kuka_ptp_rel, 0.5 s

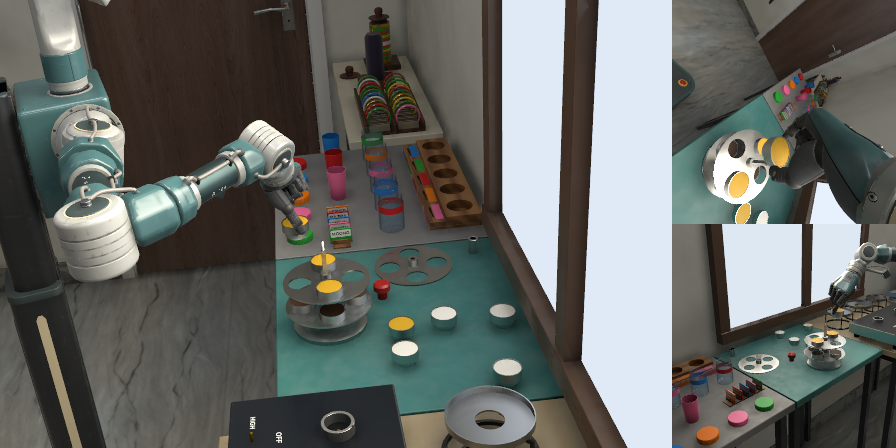R joints 79 98 -75 130 118 -57 -69, 373 -255 1036, 35 -1 -94, 5 100 0, 29, tips 15 17 124, 15 75 125, 7 45 63, -10 42 56, -22 42 51. Torso joints 701. Base. Camera 23 -1631 1745, 26 85 -46, 94 -34 -9

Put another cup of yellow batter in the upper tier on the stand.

PTP_REL {A1 -7.09, A2 -1.39, A3 -9.49, A4 -0.14, A5 -5.55, A6 11.68, A7 -7.31}
GRIP(13.0)
